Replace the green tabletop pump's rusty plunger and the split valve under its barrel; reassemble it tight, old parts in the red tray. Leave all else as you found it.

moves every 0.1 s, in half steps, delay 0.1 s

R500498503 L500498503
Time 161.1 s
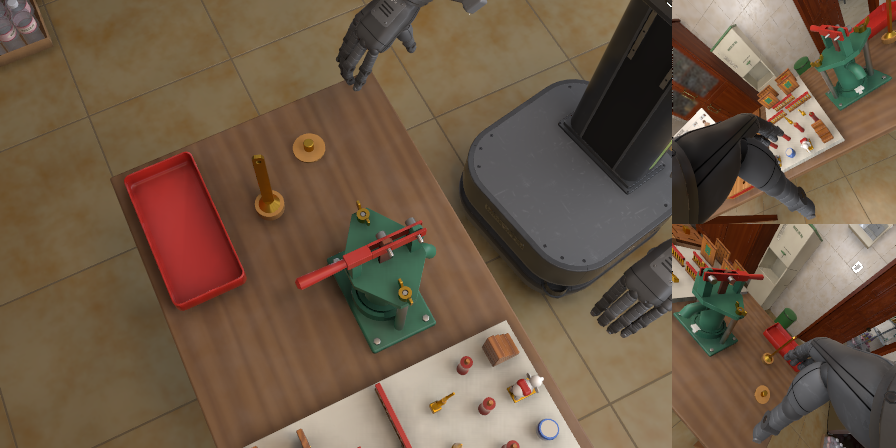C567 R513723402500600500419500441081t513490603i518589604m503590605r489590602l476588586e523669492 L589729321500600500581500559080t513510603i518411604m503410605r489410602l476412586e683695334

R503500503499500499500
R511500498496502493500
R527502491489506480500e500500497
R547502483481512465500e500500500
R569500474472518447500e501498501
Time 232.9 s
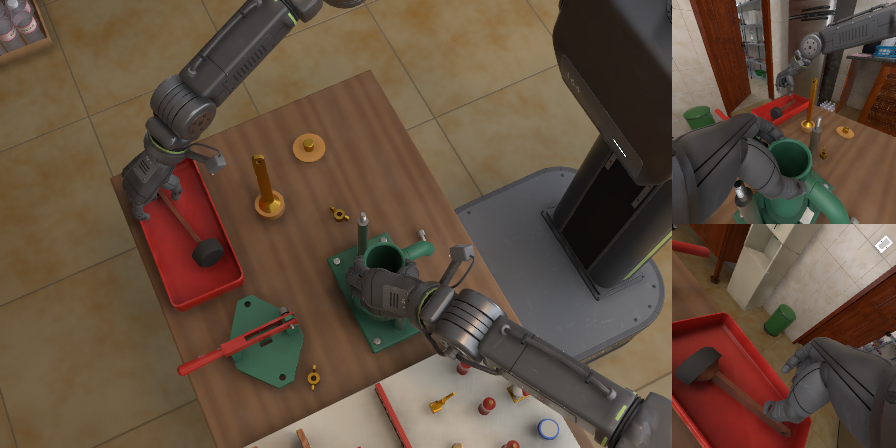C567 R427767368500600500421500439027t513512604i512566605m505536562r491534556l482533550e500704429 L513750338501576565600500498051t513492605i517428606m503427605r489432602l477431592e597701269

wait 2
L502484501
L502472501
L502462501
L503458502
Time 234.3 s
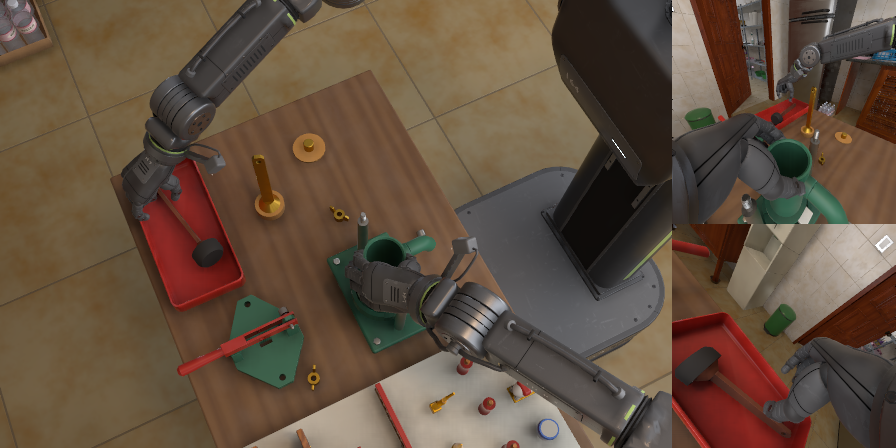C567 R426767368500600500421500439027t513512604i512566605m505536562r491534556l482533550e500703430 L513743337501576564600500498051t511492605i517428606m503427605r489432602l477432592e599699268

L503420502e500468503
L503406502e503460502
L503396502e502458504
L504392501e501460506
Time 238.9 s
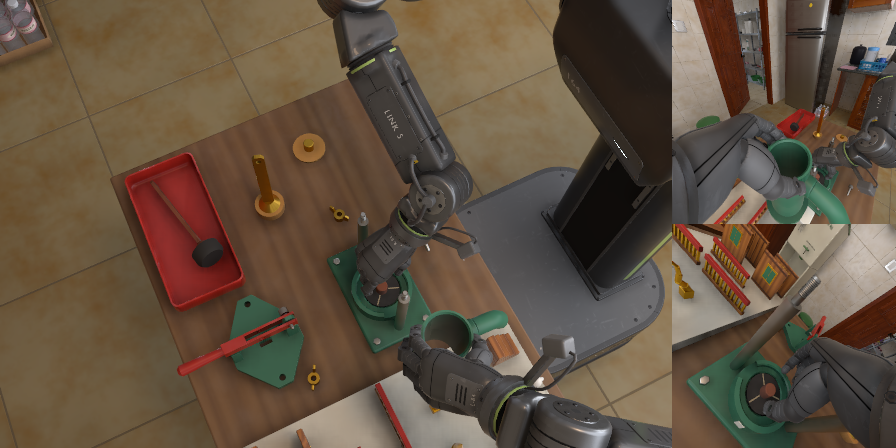C567 R513769338500600501419500442027t513512604i512566605m505536562r491534556l482533550e504692414 L528708300506576564600500490051t512492605i518428606m503427606r489433602l477432592e621693265

hold
R502510504t500505500i500495500
R502522504497500500500
R500532503t500505500i500495500
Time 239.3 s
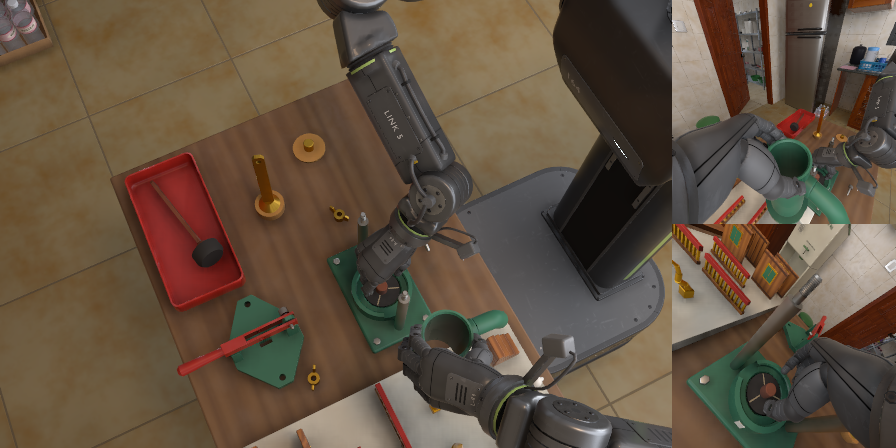C567 R513770338500600501419500442023t513514604i512564605m505536562r491534556l482533550e504692414 L528708300506576564600500490051t512492605i518428606m503427606r489433602l477432592e621693265

R500532503t500504500i500495500 L500494503
R500526503t500504500i500495500
R502518504t500504500i500494500
Rt499504500i500494500
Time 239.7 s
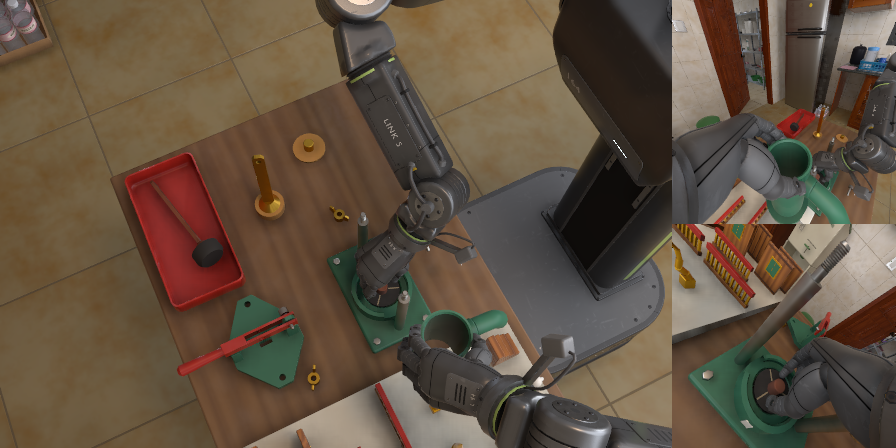C567 R513775338500600500419500442015t513519604i513558605m505536562r491534556l482533550e504696413 L528708300506576564600500490051t512492605i518428606m503427606r489433602l477432592e621693265

Rt500504500i501494500
R500500503t500504500i501494500
Rt500504500i500499500
Rt500504500
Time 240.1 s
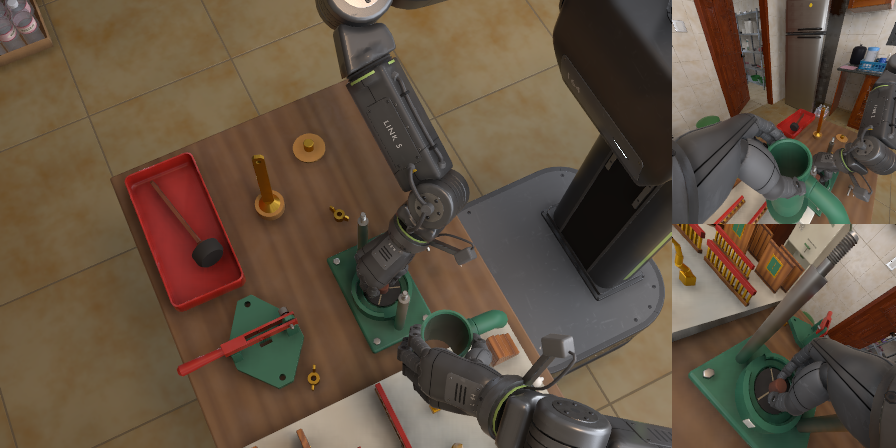C567 R513776338500600500419500442008t513524604i513552606m505536562r491534556l482533550e504697413 L528708300506576564600500490051t512492605i518428606m503427606r489433602l477432592e621693265

Rt500501500i500496499
Rt500505498i501490497m500500499r500500499l500500499
Rt501510497i502486496m500500497r500500497l500500498
Rt501511497
Rt501512497m500500497l501500498
Ri502488496m500500497r500500498l501501498
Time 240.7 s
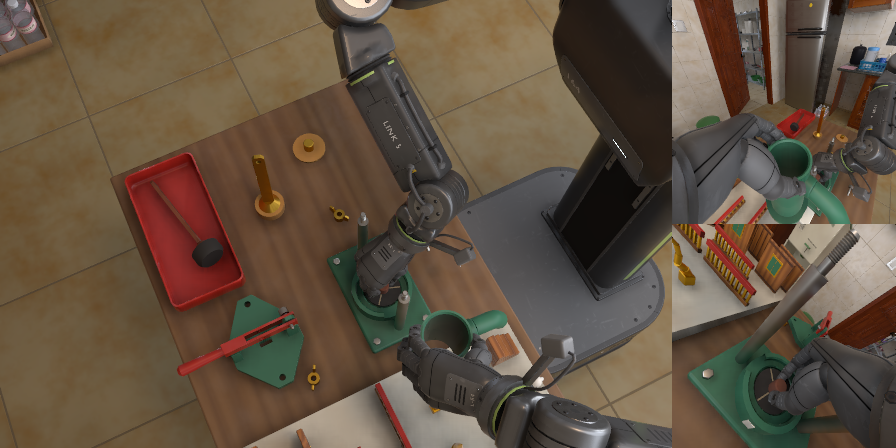C567 R513776338500600500419500442006t513525604i513550605m505536560r491534553l482533548e504697413 L528708300506576564600500490051t512492605i518428606m503427606r489433602l477432592e621693265

Rr500500498
R502490504m500500497r500500498l500500498e501488498
R502474504
R500456503m500500498r500500498l500500498
